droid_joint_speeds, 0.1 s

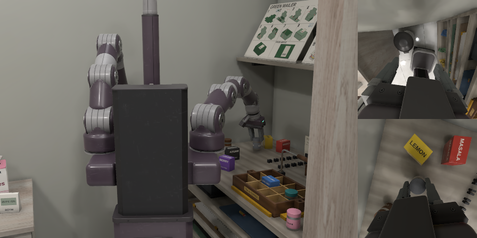R joints 27 68 4 45 -7 44 17, 622 -496 68, 25 -22 -94, -65 -76 0, 41. L joints -4 22 14 108 0 36 4, 431 162 133, 0 0 -100, 0 -100 0, 94. Torso joints 726. Base. Camera -1270 -67 605, 97 -2 -22, -2 -100 -1

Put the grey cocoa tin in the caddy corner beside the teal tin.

[0.04, -0.68, 0.19, 0.57, -0.01, -0.13, -0.07, 0.59, 0.00, 0.00, 0.00, 0.01, 0.00, 0.00, 0.00, 0.00, 0.000, 0.000, 0.000, 0.00]
